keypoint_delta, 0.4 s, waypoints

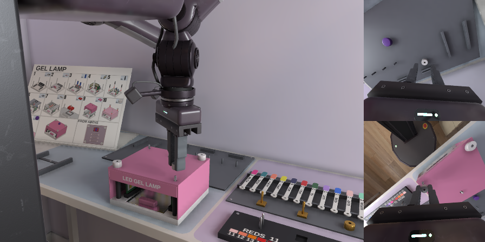R -8 248 585, 0 100 0, -46 0 89, 18. L -12 320 994, 0 100 0, -50 0 87, 33. Base. Camera 375, 0 27 96, 100 -1 0

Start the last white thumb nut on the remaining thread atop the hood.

R497504493493499516506499483 L501500500 B500500500
